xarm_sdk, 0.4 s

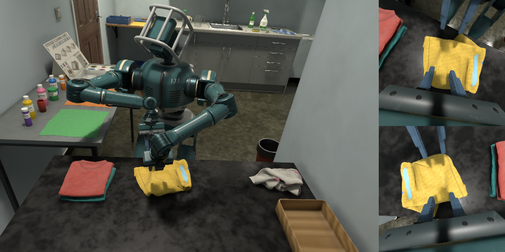R 356 21 855, 42 19 -89, 41 -91 0, 36. L 470 68 856, -42 -19 -89, -41 91 -1, 36. Base. Camera 1224 276 1540, -85 -10 -52, -16 98 8
right.set_servo_cartesian([356.3, 20.7, 854.9, 179.8, -27.4, 24.5])
right.set_gripper_position(276)
left.set_servo_cartesian([469.9, 68.4, 856.4, -179.5, -27.4, -156.2])
left.set_gripper_position(277)
base.move(0.0, 0.0, 0.0)

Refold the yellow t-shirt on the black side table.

right.set_servo_cartesian([373.2, -7.6, 819.1, 180.2, -29.7, 30.0])
right.set_gripper_position(262)
left.set_servo_cartesian([469.6, 41.8, 820.9, -179.8, -29.3, -150.5])
left.set_gripper_position(254)
base.move(0.0, 0.2, 0.0)
